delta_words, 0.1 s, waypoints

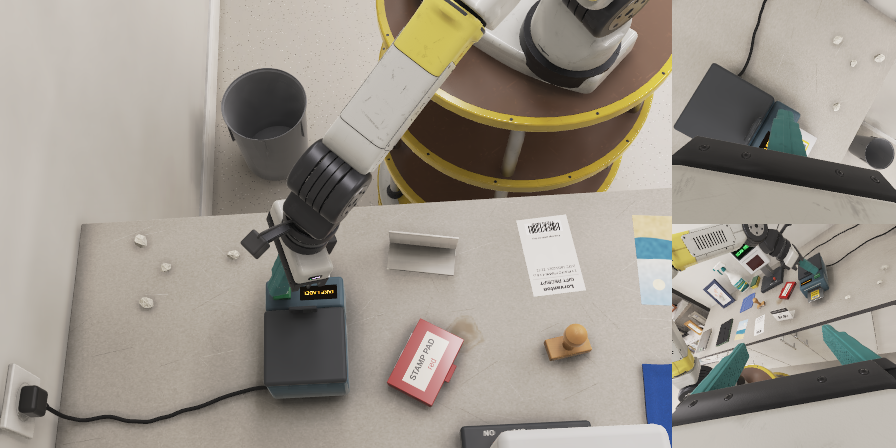R -182 786 791, 44 55 -71, -88 42 -23, 110. L -146 1001 382, -34 93 -12, -34 0 94, 0. Camera 1116, -6 90 43, 100 6 0

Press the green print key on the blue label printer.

R tipaway 0 L right 27 up 72 away 9 tipaway 0 open 40
